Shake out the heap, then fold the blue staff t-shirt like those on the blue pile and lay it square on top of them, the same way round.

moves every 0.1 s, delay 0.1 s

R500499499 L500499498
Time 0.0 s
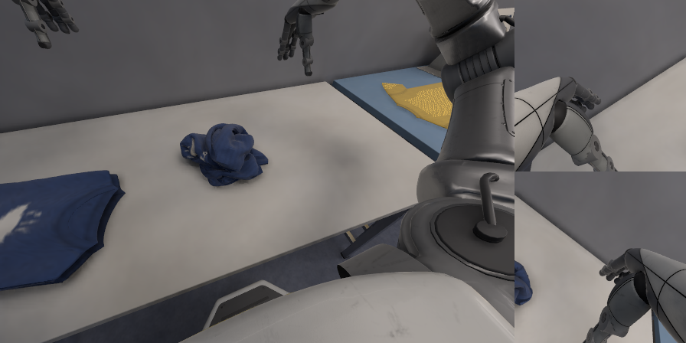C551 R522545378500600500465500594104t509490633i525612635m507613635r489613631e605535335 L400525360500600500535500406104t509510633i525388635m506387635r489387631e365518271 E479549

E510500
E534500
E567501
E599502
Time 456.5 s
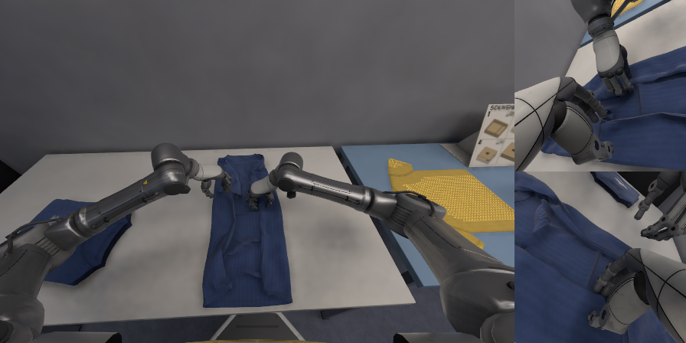C548 R502659350506600500400506501030t515527634i525572636m507574635r488573631e598605306 L462637352500600500416500446040t514477634i525421636m506421635r489420632e373606286 E500546

Rt501504500i500495500m500495500r500495500
R500499499501500501500t501504500i500495500m500495500r500495500
Rt501504500i500494500m500495500r500495500
R501499499500500501500t501504500i500494500m500495500r500494500
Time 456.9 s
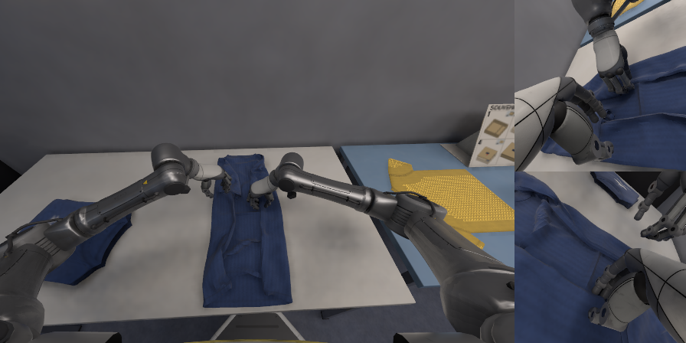C548 R502659350505600500400505501019t515532634i525566636m507568635r489567632e598606306 L462637352500600500416500446040t514477634i525421636m506421635r489420632e373606286 E500546

Rt501504500i500494500m500495500r500494500
Rt501504500i500493499m500495500r500494500
R500500499500500501500t501504500i500493499m500495500r500494500
Rt501504500i500494499m500495500r500494500
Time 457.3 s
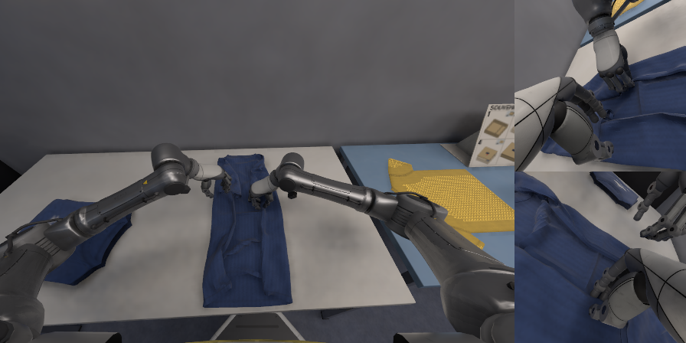C548 R502659350505600500400505501008t516536634i525559636m507562635r489560632e599606306 L462637352500600500416500446040t514477634i525421636m506421635r489420632e373606286 E500546

R501499499t501504500i500495500m500495500r500494500
R501499499t501505500i500495499m500495500r500494500
R501500499500500501500t501505500i500495499m500495500
Rt501505500m500495500
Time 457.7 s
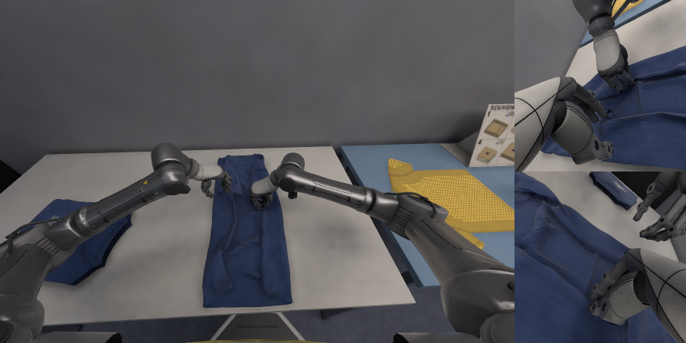C548 R502659350504600500400504501000t517539634i525555636m507557635r488553632e599606305 L462637352500600500416500446040t514477634i525421636m506421635r489420632e373606286 E500546

Rt501507500m500495500
R500499499501500501500t501504499i499498499m500498499
Rt502514496i497492497m499494497
R501500499t503523492i496488495m499491496
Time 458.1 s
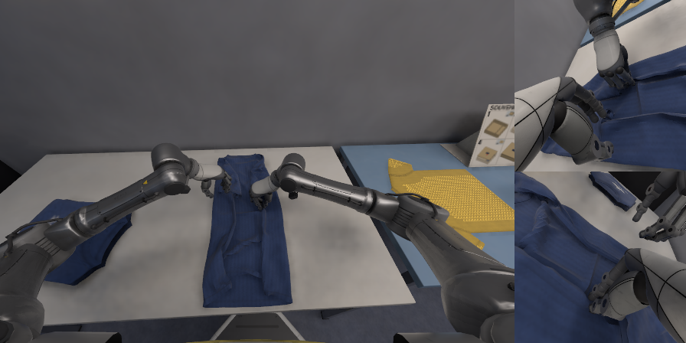C548 R502659351502600501400502501000t517540636i526553635m507555637r489551632e599606305 L462637352500600500416500446040t514477634i525421636m506421635r489420632e373606286 E500546

Rt504529489i496486494m499490496
Rt504529489
Rt503528489m498491495
Rt503528489
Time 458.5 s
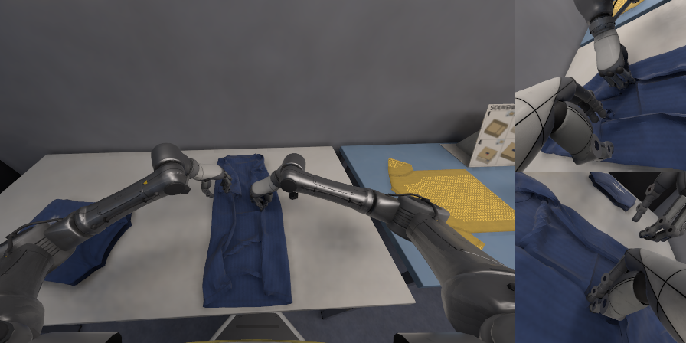C548 R502659351502600501400502501000t517541636i528550634m508553637r489551632e599606305 L462637352500600500416500446040t514477634i525421636m506421635r489420632e373606286 E500546

Rt503528489
Rt503527489
R499498499t503527488
R498495499500500501500t503527488
R497493499t503527489
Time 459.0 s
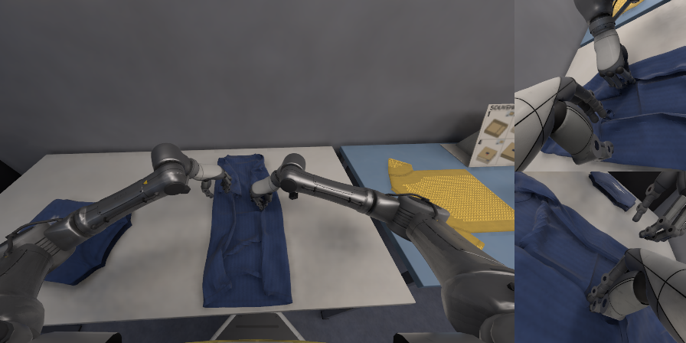C548 R502659351502600501400502501000t517542635i528550634m505553636r489551632e599606305 L462637352500600500416500446040t514477634i525421636m506421635r489420632e373606286 E500546

R497492499499500501500t503527489i494490495
R497492499499500501500t503527489
R497492499500500502500t503527489
R495493498t503527489
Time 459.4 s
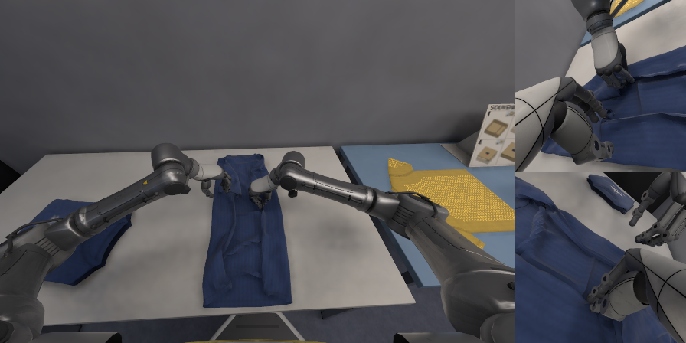C548 R501656350501600500400501501000t517542635i528550634m505552636r489551632e599606305 L462637352500600500416500446040t514477634i525421636m506421635r489420632e373606286 E500546

R492496498t503526489
R490498499t503526489
R489498499t503526489 L500499499
R489498498t503526489
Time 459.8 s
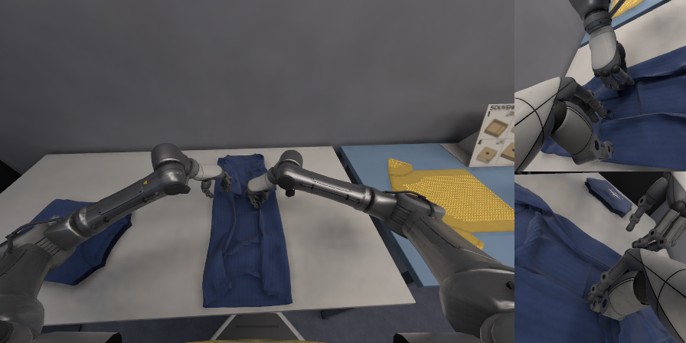C548 R497655350500600500400500501000t517543635i529551635m505553636r489551632e597606306 L462637352500600500416500446040t514477634i525421636m506421635r489420632e373606286 E500546

R489499498t503526489
R491501498t503526489
R493502498t503526489
R493504498t503526489
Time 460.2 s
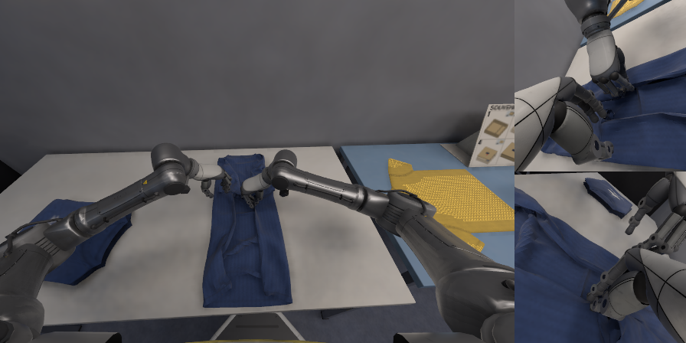C548 R493655350500600500400500501000t517543635i529551635m505553636r489551632e593606308 L462637352500600500416500446040t514477634i525421636m506421635r489420632e373606286 E500546

R493504499t503526489
R495503499t503526489
R498501499t503526489
Rt503526489
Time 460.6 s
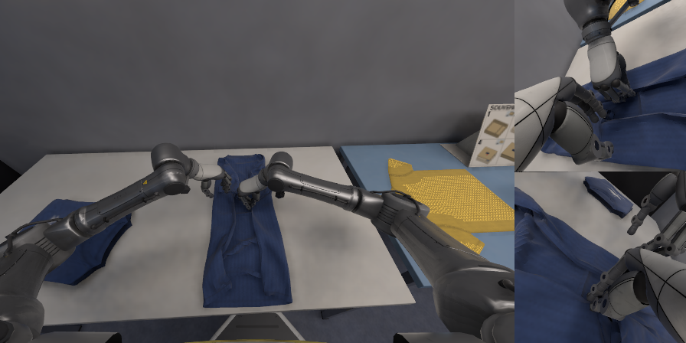C548 R490656350500600500400500501000t517543635i529551635m505553636r489551632e591608308 L462637352500600500416500446040t514477634i525421636m506421635r489420632e373606286 E500546

Rt503526489
Rt503526489
Rt503525490r500501500
Rt501515494i495496498m501500498r500507501
Rt499495498i498511501m502517501r500517501
Rt497481499i497525501m501522501r500528502
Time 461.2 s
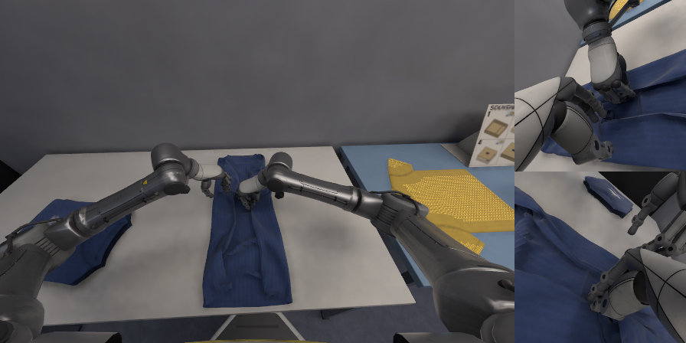C548 R490657350500600500400500501000t517543635i528551635m505553636r489551632e591608308 L462637352500600500416500446040t514477634i525421636m506421635r489420632e373606286 E500546

Rt496478500i498525500m500523500r500520500
Rr500508498
Rt499494500i499507500m500506499r500503498
Ri500501500
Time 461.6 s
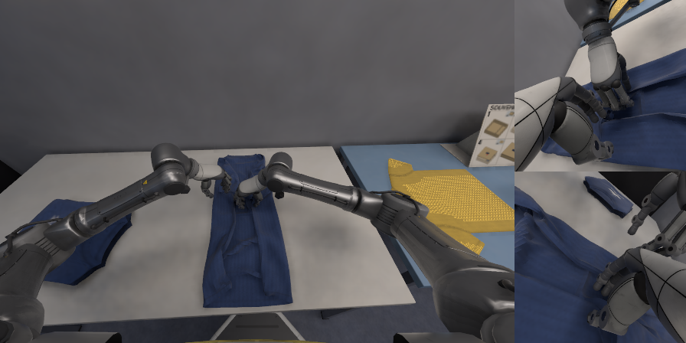C548 R490657350500600500400500501034t514525634i525576636m506576636r488577633e591608308 L462637352500600500416500446040t514477634i525421636m506421635r489420632e373606286 E500546

hold
hold
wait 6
R501498499 L500499500500499501500
R501490499 L498499504500497501500
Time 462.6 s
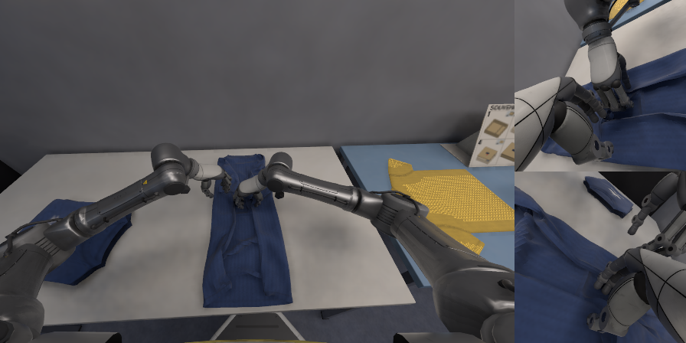C548 R490657350500600500400500501040t514523634i525579636m506579636r488579632e591608308 L462637352500600500416500446040t514477634i525421636m506421635r489420632e373606286 E500546

R500481499 L496499508501495500500
R500477499 L494499510501494500500
R501478501500501500500 L494499510500494500500
R505484511500507500500 L494499515500492500500
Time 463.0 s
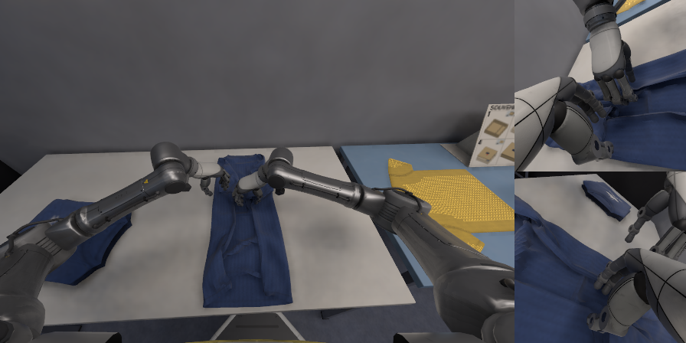C548 R490650350499600500400499501040t514523634i525579636m506579636r488579632e592605310 L460637355500600500420500441040t514477634i525421636m506421635r489420632e373606286 E500546

R509490522499514500500 L494500520500491500500
R511493528500517500500 L495501522501490500500
R512493528500517500500 L495501523501490500500
R511493527500517500500 L494501522501490500500
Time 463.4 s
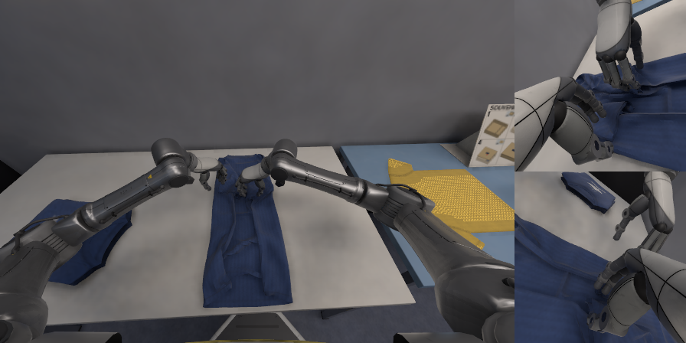C548 R493646358500600499402500518040t514523634i525579636m506579636r488579632e592604310 L457638363500600500428500431040t514477634i525421636m506421635r489420632e376607288 E500546

R511493528501518500500 L494500522501490501500
R511493528501518500500 L494500521500490501500
R511493528501518499500 L494500522501490500500
R511494527501517499500 L495501522501490500500
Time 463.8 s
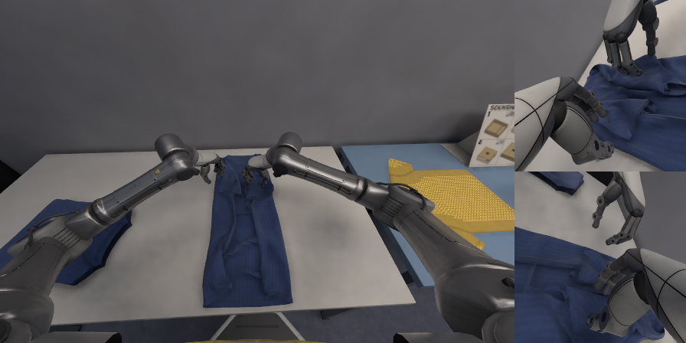C548 R498643370499600499409500542040t514523634i525579636m506579636r488579632e592603311 L454638373500600500439499421040t514477634i525421636m506421635r489420632e379608291 E500546

R511494527501517500500 L495501522501490500500
R511493528501518500500 L494501522501490500500
R510494528501517500500 L495501522501491500500
R506498529501516500500 L497502524501491501500
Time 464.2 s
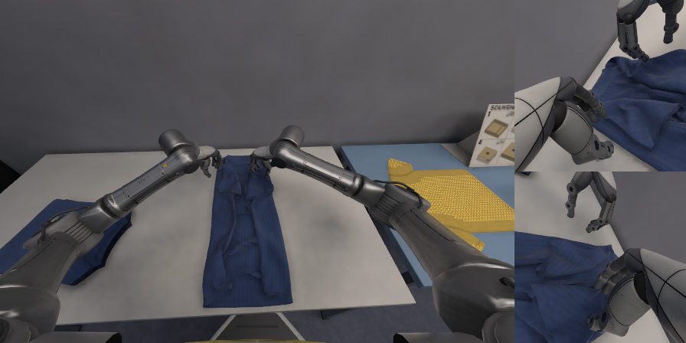C548 R502641382500600499423500564040t514523634i525579636m506579636r488579632e590603312 L452639382500600500451500413040t514477634i525421636m506421635r489420632e384609295 E500546

R502502530501515499500 L500503527500491501500
R500504530501514499500 L502504529500491500500
R499505530501514500500 L502505528501492500500
R499505530501514500500 L502504528501492501500
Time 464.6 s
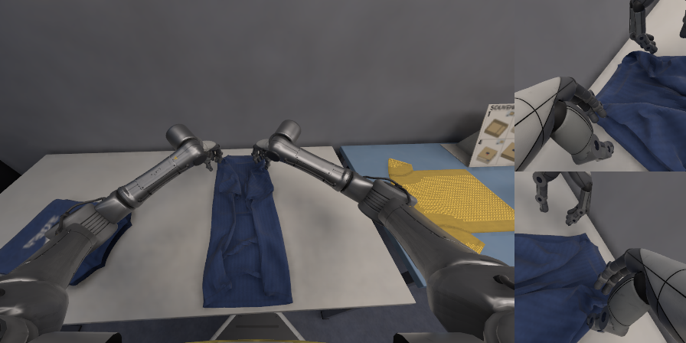C548 R504641395500600499439501579040t514523634i525579636m506579636r488579632e582603315 L451641394500600499463499407040t514477634i525421636m506421635r489420632e391609301 E500546

R499505530501514499500 L502503528501491501500
R499504531501514499500 L502503528501491500500
R499505530501515500500 L502504528502491500500
R499504530502515500500 L501504529502492501500
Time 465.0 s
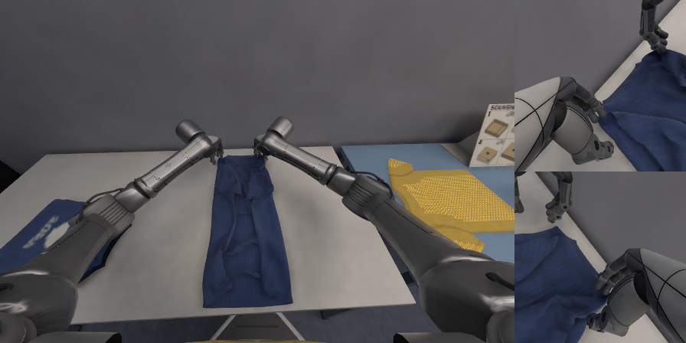C548 R503644408500600499457501590040t514523634i525579636m506579636r488579632e571601318 L452643406500600499474499403040t514477634i525421636m506421635r489420632e400607308 E500546

R500504528502513499500 L502504526501492501500
R500502517501508499500 L502501516
R500500505 L501500505501498500500
L501498499
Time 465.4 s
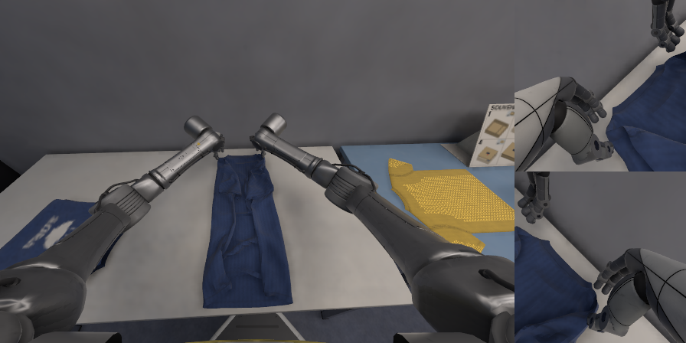C548 R503645419500600499473501596040t514523634i525579636m506579636r488579632e560597321 L452645416500600499484499401040t514477634i525421636m506421635r489420632e409605313 E500546

hold
R500499498501500500500
hold
L500500499
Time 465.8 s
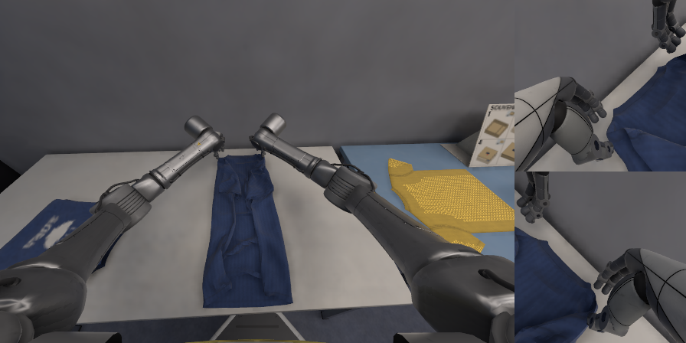C548 R503645420500600500474500597040t514523634i525579636m506579636r488579632e560598322 L453645417500600500485500401040t514477634i525421636m506421635r489420632e409605313 E500546

L500500499
hold
L501499499
R501499499
hold
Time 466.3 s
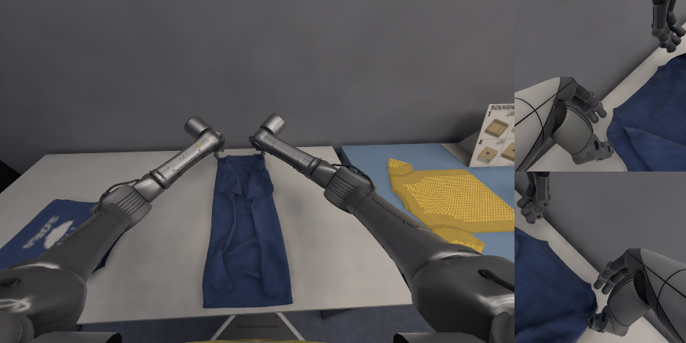C548 R503645420500600500474500597040t514523634i525579636m506579636r488579632e560598321 L452645417500600500485500401040t514477634i525421636m506421635r489420632e409605313 E500546

R501499500500501500500t500497500i500503500m500503500r500503500 L501499500t500502500i500498500m500498500r500498500
R501501502500503500500t499494500i500506500m500506500r500507500 L501501503
R501502504499505500500t498491500i500509500m500509500r500510500 L501502505499500500500
R502502505499506500500t499491500i500509500m500509500r500509500 L501503506t500501500
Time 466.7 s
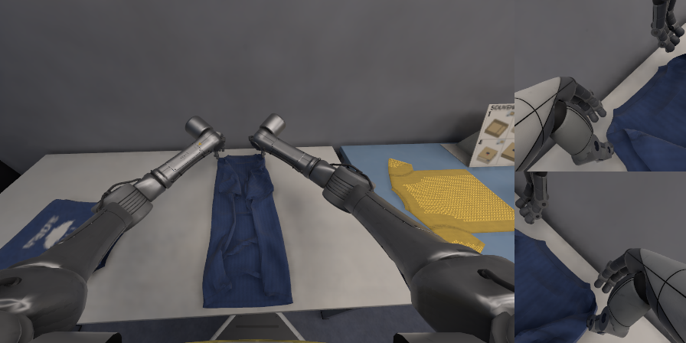C548 R503646421500600499477501597048t513519634i525583636m507583636r488584632e559598322 L453646418500600500485500401043t514478634i525419636m506419635r489419632e409605314 E500546

R502501505499506500500 L501502506499500500500t500501500
R502502504500506500500 L502502506
R502502504500506500500 L502502506
R502502504499506500500 L501502506499500500500
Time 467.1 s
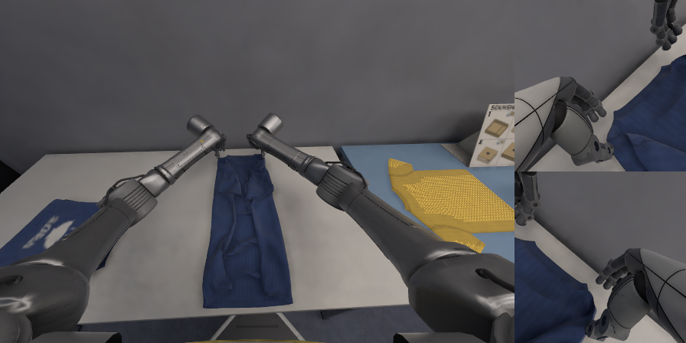C548 R504648423500600498486502599063t512512634i525591636m507591636r488591632e554596322 L453648421500600498485498401044t514479634i525419636m506419635r489419632e413603316 E500546

R502502504499505500500 L500502506
R501502504500505500500 L501502506
R502504503500504499500 L501504504500500501500
R501506500 L502506501
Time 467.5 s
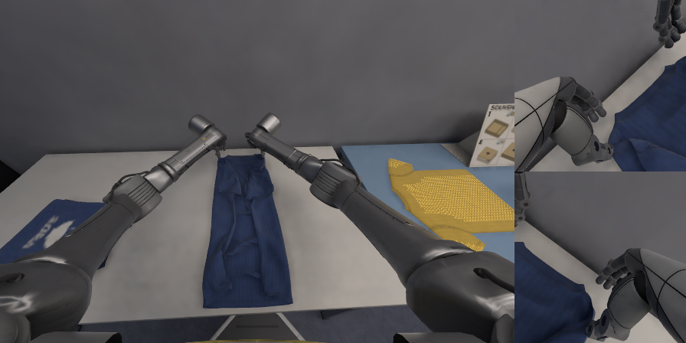C548 R504649426500600497493503600063t512512634i525591636m507591636r488591632e550594323 L453649424500600497485497401044t514479634i525419636m506419635r489419632e416601318 E500546

R501509498500501500500 L501509499
R501511498 L500510498500500500500
R501510498 L500510498
R501510498 L501510498
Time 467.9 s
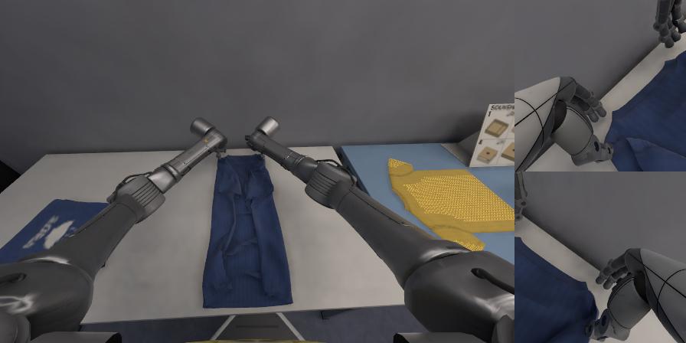C548 R504653426500600496495504600063t512512634i525591636m507591636r488591632e546594323 L453653425499600497485496401044t514479634i525419636m506419635r489419632e418602318 E500546

R501510497 L501510499
R501510497 L501510499
R501508497 L501507498
hold
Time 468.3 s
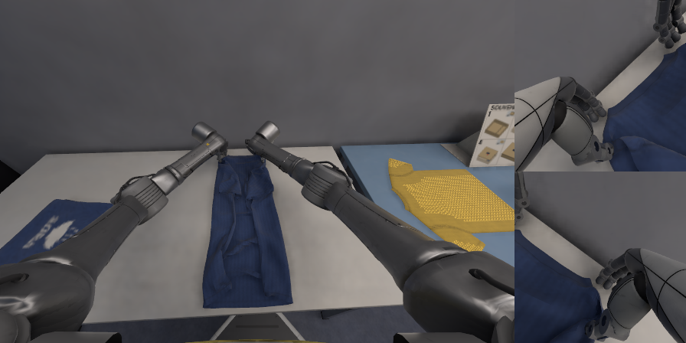C548 R504659426500600496495504600063t512512634i525591636m507591636r488591632e544595322 L453658425499600496485496401044t514479634i525419636m506419635r489419632e420603318 E500546

hold
hold
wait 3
R501499496 L500498498
hold
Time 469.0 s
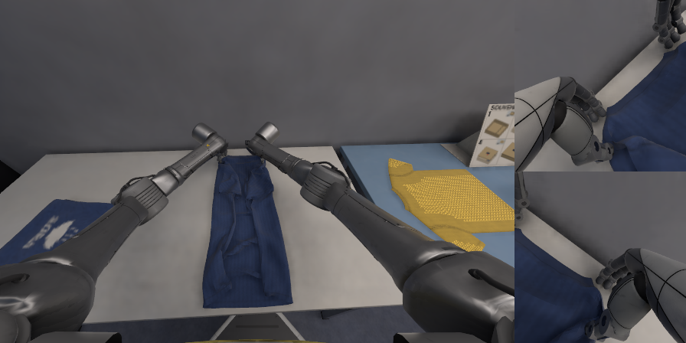C548 R504659426500600496495504600063t512511634i525591636m507591636r488591632e543595322 L453659425499600497485496401044t514479634i525419636m506419635r489419632e420603318 E500546

hold
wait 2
R501500497 L501500498
L501501498
L501501498
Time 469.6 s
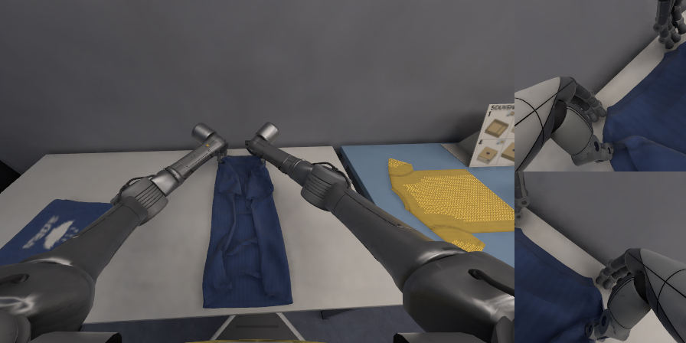C548 R504659426500600496495504600063t512511634i525591636m507591636r488591632e543595322 L453659425499600497485496401044t514479634i525419636m506419635r489419632e420604317 E500546

R501500497 L500501499
L500501499
R501500498
L501500498
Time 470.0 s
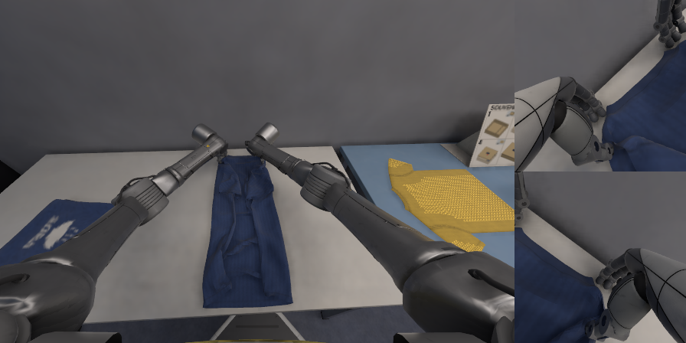C548 R504659426500600496495504600063t512512634i525591636m507591636r488591632e543595322 L453660425499600497485496401044t514479634i525419636m506419635r489419632e420604318 E500546

hold
hold
Rt501505500i500497500m500496500r500497500 Lt500497500i500504499m500503500r500504500
Rt501506500i500496500m500495500r500495500 Lt501496500i500506500m500505500r500506500
Ri500496500m500495500 Lt501496500
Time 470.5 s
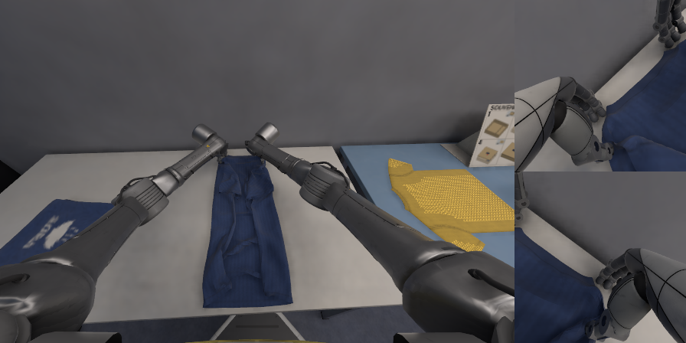C548 R504660426500600496495504600062t512512634i525590636m507590636r488590632e542595322 L453660425499600497485497401043t514479634i525420636m506420635r489419632e420604318 E500546

Rt501505500i500495500m500494500r500495500 L501500499t501496500i500504500m500505500r500506500
Ri500495500m500494500r500495500 L501501499t501496500i500505500m500505500r500506500
Rt501504500i500495500m500494500r500495500 Li500506500r500506500
R501501498t501504500i500494500m500494500r500495500 Lt501496500m500505500r500506500
